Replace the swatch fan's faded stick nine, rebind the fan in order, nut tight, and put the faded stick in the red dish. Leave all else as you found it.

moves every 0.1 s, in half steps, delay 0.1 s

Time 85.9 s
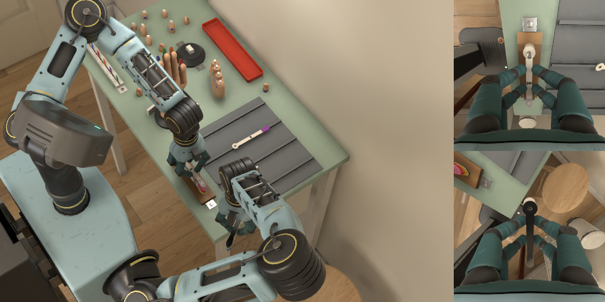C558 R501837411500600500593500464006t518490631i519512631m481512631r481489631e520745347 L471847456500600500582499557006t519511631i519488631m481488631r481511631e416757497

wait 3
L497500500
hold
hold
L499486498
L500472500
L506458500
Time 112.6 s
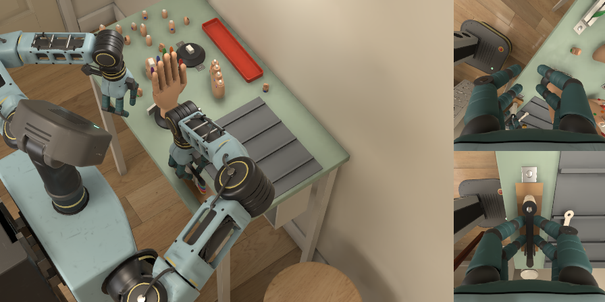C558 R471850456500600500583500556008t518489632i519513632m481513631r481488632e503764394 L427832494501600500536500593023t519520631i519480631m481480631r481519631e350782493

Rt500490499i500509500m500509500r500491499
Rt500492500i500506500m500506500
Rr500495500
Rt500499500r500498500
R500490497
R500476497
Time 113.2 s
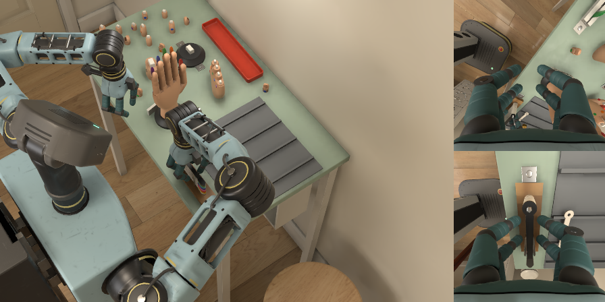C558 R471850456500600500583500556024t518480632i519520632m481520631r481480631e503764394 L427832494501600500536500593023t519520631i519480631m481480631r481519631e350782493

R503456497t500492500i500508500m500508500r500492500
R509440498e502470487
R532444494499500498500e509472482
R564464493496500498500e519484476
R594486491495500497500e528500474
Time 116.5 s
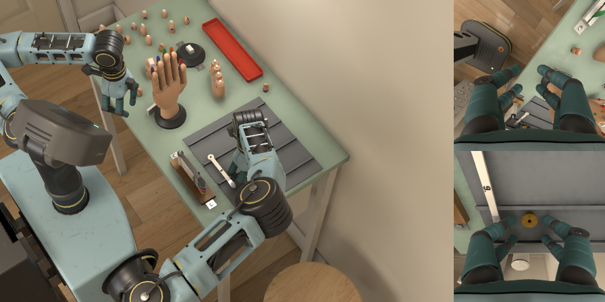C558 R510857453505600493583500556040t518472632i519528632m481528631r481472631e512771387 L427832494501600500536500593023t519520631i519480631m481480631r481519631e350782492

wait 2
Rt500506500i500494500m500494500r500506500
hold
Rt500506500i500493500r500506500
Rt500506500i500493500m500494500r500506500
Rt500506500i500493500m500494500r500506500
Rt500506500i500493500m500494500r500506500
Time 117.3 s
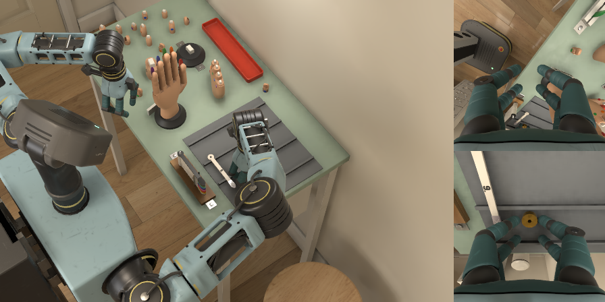C558 R510857453505600493583500556023t518480632i519519632m481521631r481479631e512771387 L427832494501600500536500593023t519520631i519480631m481480631r481519631e350782492

Rt500501500i500498500m500494500r500506500
Rt500501499i500499499m500494500r500506500
Rm500494500r500506500
Rm500494500r500506500
Ri500498499m500494500r500506500
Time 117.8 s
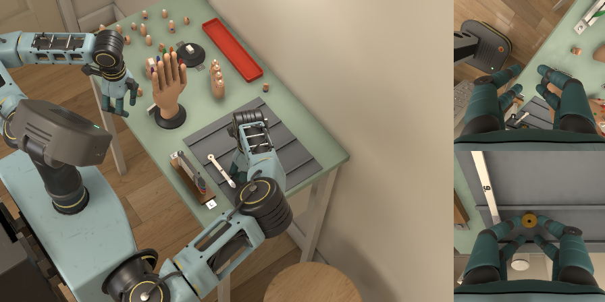C558 R510857453505600493583500556021t518482631i519519632m481513631r481488631e512771387 L427832494501600500536500593023t519520631i519480631m481480631r481519631e350782492

Rm500494500r500506500
Rm500494500r500506500
Rt500505498i500491497m500494497r500507497
Rt500514494i500478491m500482489r500518489
Rt500522490i500467483m500472480r500528480
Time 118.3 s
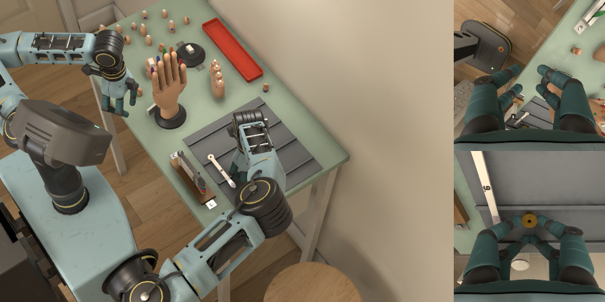C558 R510857453505600493583500556019t518482631i519518631m481507631r481494631e512771387 L427832494501600500536500593023t519520631i519480631m481480631r481519631e350782492

R497490497t500523489i500466480m500470478r500530478
R497476497t500522490m500471479r500529479
R496458498500490500500i500466480
R487448500500470503500
R477446504500444506500
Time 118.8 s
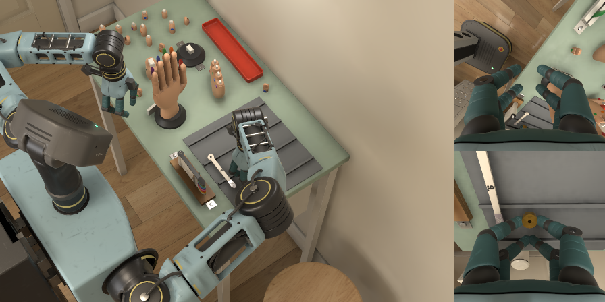C558 R510853453505600493581500558017t518484630i519517631m481505630r481495630e513769386 L427832494500600500536500593023t519520631i519480631m481480631r481519631e350782492

R465452506496418508500e496486501
R458460506498402510500e494488505
R454464507496392511500e492494506
R454468507499390511500e494496508
R454468507499388511500e494498508
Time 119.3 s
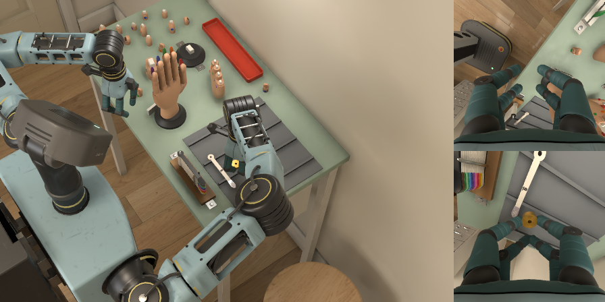C558 R503844455503600494534505594017t518484630i519517631m481505630r481495630e512766386 L427832494501600500536500593023t519520631i519480631m481480631r481519631e350783492

R454468507499388511500e492496506
R452468509501388510500
R452468509501388510500
R454468507501388510500
R454470507502388509500
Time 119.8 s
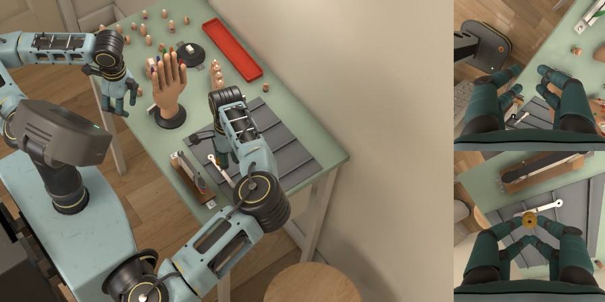C558 R493837457500600495458504590017t518484630i519517631m481505630r481495630e511766387 L427832494500600500536500593023t519520631i519480631m481480631r481519631e350782492

R454476507502390509500e489504512
R454484507504392507500e487506516
R454494507504392507500e488506513
R454498507504394507500e487514516
R455502506504394507500e487516516
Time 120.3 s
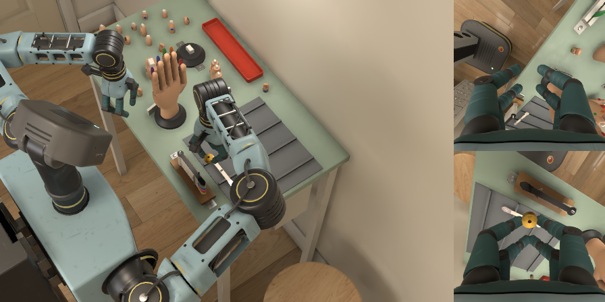C558 R485834459498600496410500543017t518484630i519517631m481505630r481495630e509767389 L427832494501600500536500593023t519520631i519480631m481480631r481519631e350783492

R457502508504396507500e488516513
R457502508506394508500e486514517
R457502508506394508500e486512514
R455502506508394506500
R455502506508396506500
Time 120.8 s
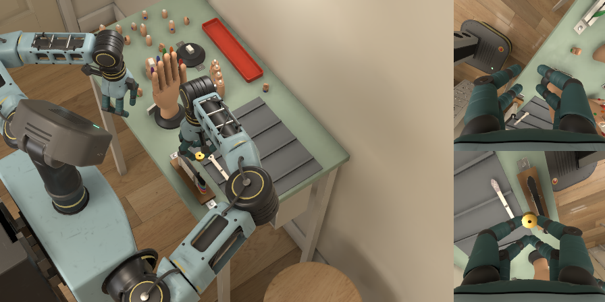C558 R476835461496600497405495470017t518484630i519517631m481505630r481495630e507769392 L427832494500600500536500593023t519520631i519480631m481480631r481519631e350782493

R455502506508396506500
R457502508508396506500
R457500508510394505500e482510515
R457500508510396505500
R457500508511398504500
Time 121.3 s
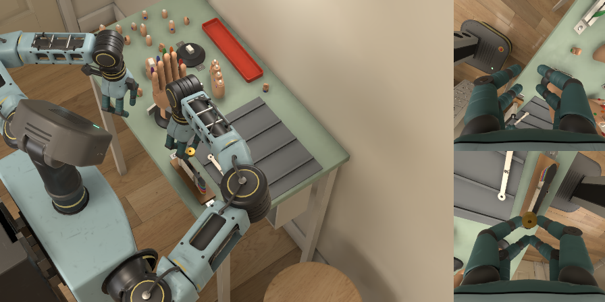C558 R467835463493600498450495414017t518484630i519517631m481505630r481495630e504773395 L427832494500600500536500593023t519520631i519480631m481480631r481519631e350782493

R463506505508414504500
R473514502507436502500
R484516500504460502500
R493512498
hold
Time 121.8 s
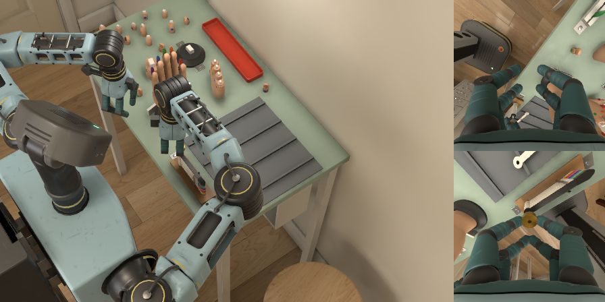C558 R460837465492600499505500400017t518484630i519517631m481505630r481495630e501776398 L427832494501600500536500593023t519520631i519480631m481480631r481519631e350783493

hold
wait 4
R502504499
R502508499t500521491
R502510499
R502510499
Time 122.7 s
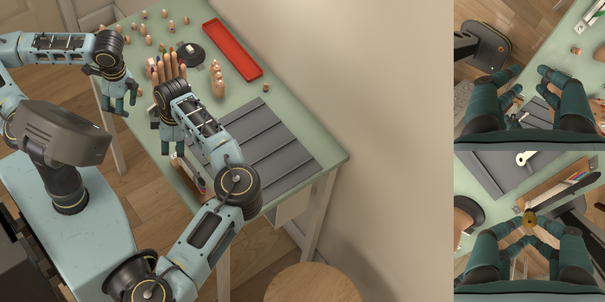C558 R460839465491600499507500400017t518484630i519517631m481505630r481495630e500777398 L427832494501600500536500593023t519520631i519480631m481480631r481519631e350783493

R502510499
R500510497
hold
hold
hold
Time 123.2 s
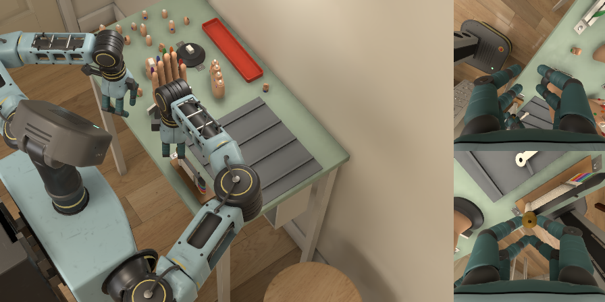C558 R460841465491600499507500400017t518484630i519517631m481505630r481495630e500778398 L427832494501600500536500593023t519520631i519480631m481480631r481519631e350783493

hold
R498498501500524500500e495494504
R500498506500552500500
R502498512502592499500
R506500516502622499500e495490504
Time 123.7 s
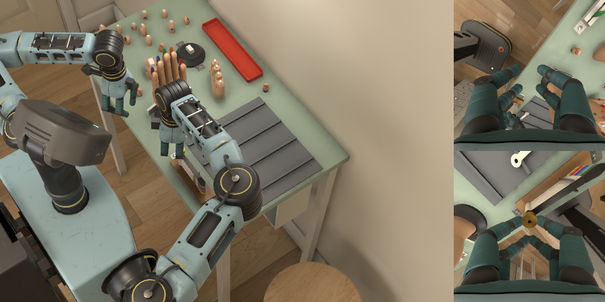C558 R460841466492600501484500401017t518484630i519517631m481505630r481495630e500777398 L427832494500600500536500593023t519520631i519480631m481480631r481519631e350782493

R510500518502644499500e497486500
R513500515501654502500e494482505
R517498511501656502500e497480500
R522498508500656500500e496484501
R524498503500656500500e494482502
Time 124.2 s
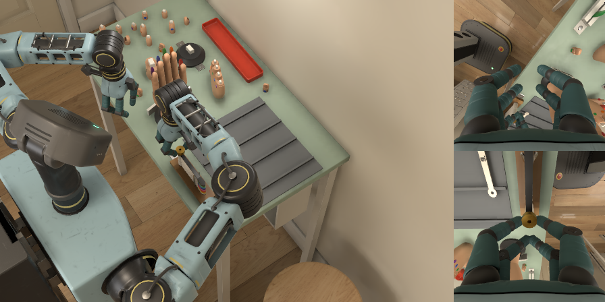C558 R463841470497600508407500464017t518484630i519517631m481505630r481495630e500773398 L427832494501600500536500593023t519520631i519480631m481480631r481519631e350783493

R524498498502656499500e493480504
R525498492502658499500e494482502
R522498486502658499500e494486502
R519498482500658500500e493488504
R516498479500656500500e493484501
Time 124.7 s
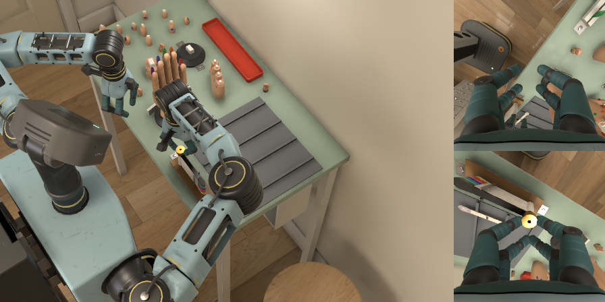C558 R468841469506600507425500566017t518484630i519517631m481505630r481495630e499770398 L427832494501600500536500593023t519520631i519480631m481480631r481519631e350782493

R511498475500656500500e491482502
R507498474500656500500
R501498473500658500500
R495498473500658500500e493492504
R491498476500658500500e491488502
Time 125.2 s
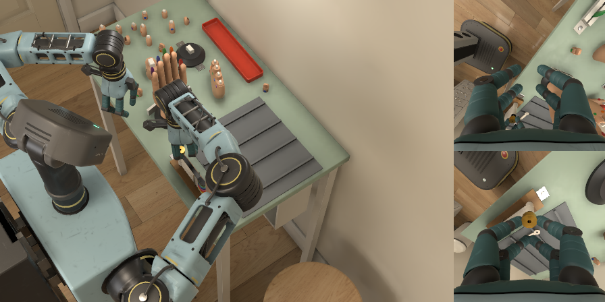C558 R470841465508600499514500599017t518484630i519517631m481505630r481495630e498768398 L427832494501600500536500593023t519520631i519480631m481480631r481519631e350782493

R486498478500656500500e491486502
R482498481500656500500e491492505
R479498484500656500500e493492504
R477498491500656500500e490492506
R476498497500652500500e490490503
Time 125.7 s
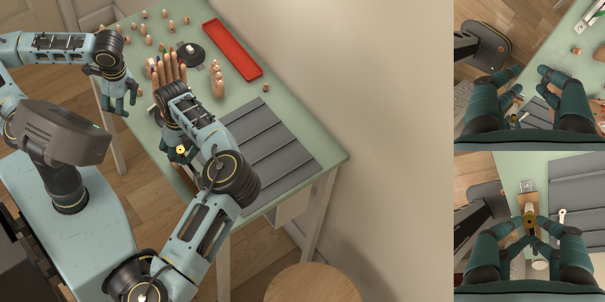C558 R466841461502600492597500523017t518484630i519516631m481505630r481495630e497765399 L427832494501600500536500593023t519520631i519480631m481480631r481519631e350782493

R479498500500630500500e490490503
R484498500500602500500t501516493i499473486m500477486r500523485
R492498499500562500500t500506498i500490497m500492496r500508496
R496498498500532500500t500499500i500501500m500501500r500499500
Rt500497500i500503500m500503500r500497500
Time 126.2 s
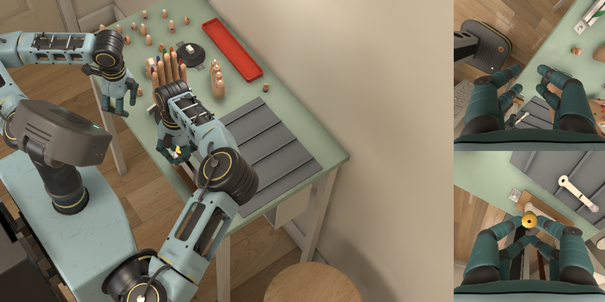C558 R463841461497600492591500459018t518483630i519517631m481506630r481494630e496763399 L427832494501600500536500593023t519520631i519480631m481480631r481519631e350783493

R499500498t500495500i500505500m500505500r500495500
Rt500491500i500508499m500515500r500485500
Ri500506500r500485501
Rt500499501i500502500m500511501
R502498496500492500500i500499500r500494500
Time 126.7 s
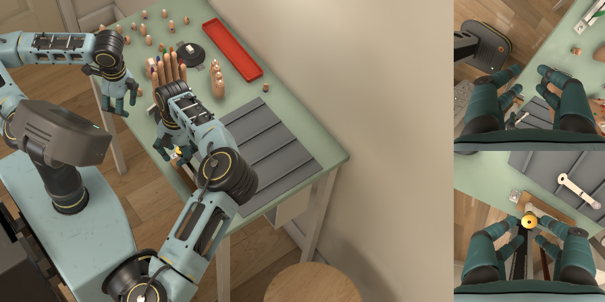C558 R463841461496600492590500456035t518474631i519525631m481520631r481479631e495763399 L427832494501600500536500593023t519520631i519480631m481480631r481519631e350783493

R508494494500450500500t500503500m500503500
R514488491500404500500
R520490493500366500500m500501500e506506498
R524492498500350500500e506508498
R524496503500344500500e504508499
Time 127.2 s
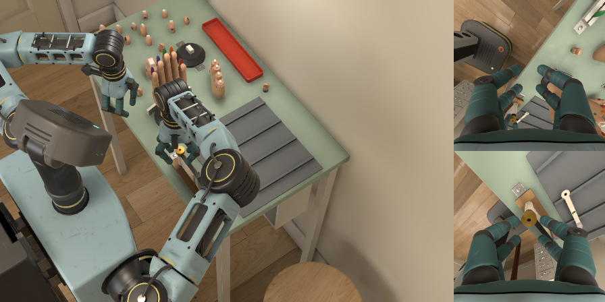C558 R465840461501600491600500506031t518477631i519524631m481523631r481477631e496764399 L427832494501600500536500593023t519520631i519480631m481480631r481519631e350783493

R521498509500342500500e504510499
R519500513500342500500e504510499
R514500517500342500500e504516502
R508500519500342500500e503516503
R504498520500342500500e504516502
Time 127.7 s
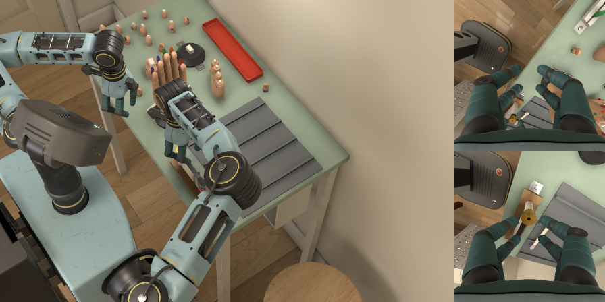C558 R469840464508600497540500592031t518477631i519524631m481523631r481477631e498766399 L427832494501600500536500593023t519520631i519480631m481480631r481519631e350782493

R500498521500342500500e503512500
R494498521500342500500e504514499
R488500520500342500500e503516500
R484500516500342500500e504516499
R481500511500342500500e504518499
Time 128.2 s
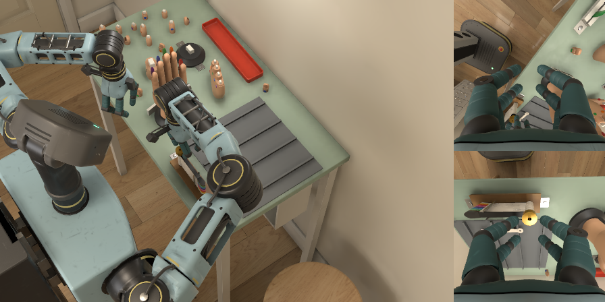C558 R468840469506600506428500569031t518477631i519524631m481523631r481477631e499769398 L427832494501600500536500593023t519520631i519480631m481480631r481519631e350782493

R478498508500342500500e504522499
R476500502500342500500e503520500
R476498499500342500500e501522502
R475500492501342502500e503518500
R478498487501342502500e503518500
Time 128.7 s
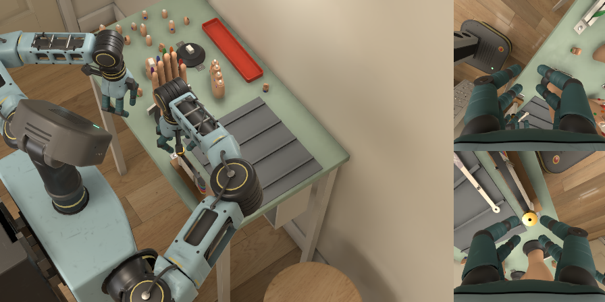C558 R463840470497600508406500467031t518477631i519524631m481523631r481477631e500773398 L427832494501600500536500593023t519520631i519480631m481480631r481519631e350782493

R480498483501342502500e501518502
R485500479500340500500e500516500
R489504475500340500500e500516500
R495508475500350500500e498514501
R499506480500392500500
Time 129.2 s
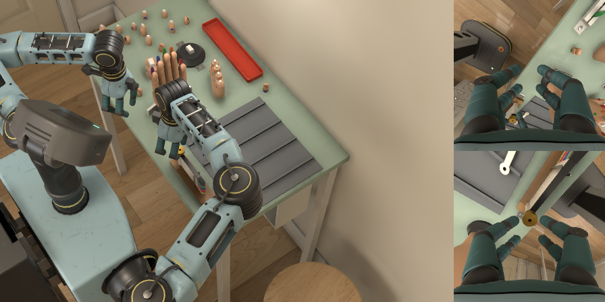C558 R460840466491600501487500401031t518477631i519524631m481523631r481477631e500776398 L427832494501600500536500593023t519520631i519480631m481480631r481519631e350782493

R500504487500438500500
R499500493
hold
hold
hold
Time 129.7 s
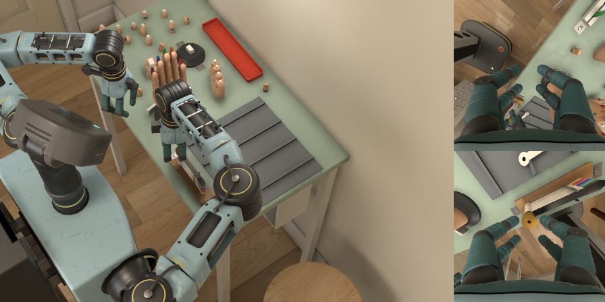C558 R460841465492600498514499401031t518477631i519524631m481523631r481477631e500777398 L427832494501600500536500593023t519520631i519480631m481480631r481519631e350782493

hold
R499500498
R496500498
hold
R497498497
hold
R500498497
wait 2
Rt500505500i500495500m500495500r500505500
hold
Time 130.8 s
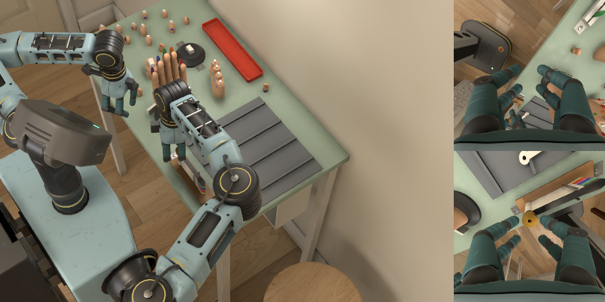C558 R460841465492600498514499401031t518477631i519524631m481523631r481477631e500777398 L427832494501600500536500593023t519520631i519480631m481480631r481519631e350782493

Rm500495500r500505500
Rt500505500i500495500m500495500r500505500
Ri500495500m500495500r500505500
Rt500499500i500501500m500495500r500505500
Rm500495500r500505500
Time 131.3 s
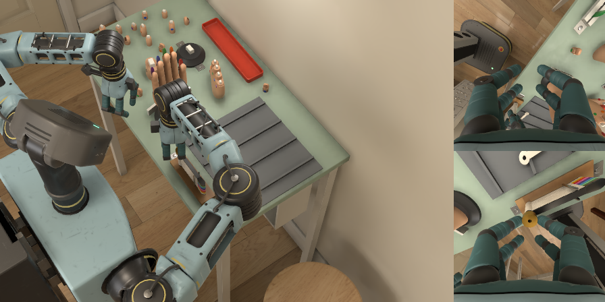C558 R460841465492600498514499401020t518483631i519519632m481516631r481484631e500777398 L427832494501600500536500593023t519520631i519480631m481480631r481519631e350782493

Rm500495500r500505500
Rm500495500r500505500
Ri500499500m500495500r500505500
Rm500495500r500505500
Rm500495500r500505500
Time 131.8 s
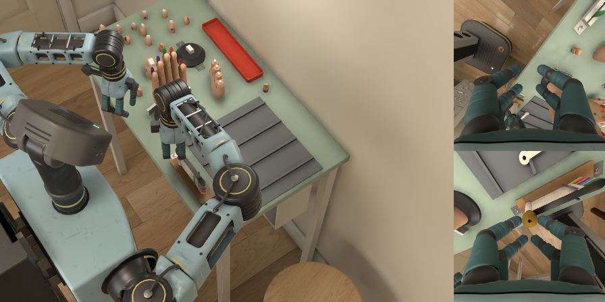C558 R460841465492600498514499401023t518481631i519520631m481509631r481491631e500777398 L427832494501600500536500593023t519520631i519480631m481480631r481519631e350782493

Rt500505499i500492498m500494497r500506497
Rt500514495i500479492m500481490r500518490
Rt500522490i500468483m500471480r500529480
Rt500522489i500467481m500470478r500530478
R499498498500514500500r500530479
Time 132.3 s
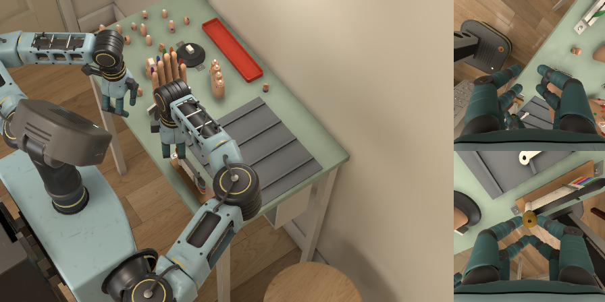C558 R460841465492600498514499401017t518484630i519517631m481505630r481495630e500777398 L427832494501600500536500593023t519520631i519480631m481480631r481519631e350782493

R497498503502536499500i500467481
R496496508502572499500
R499496514502608499500e499492498
R504498517501636502500e497488503
R510498518501650502500e495484504
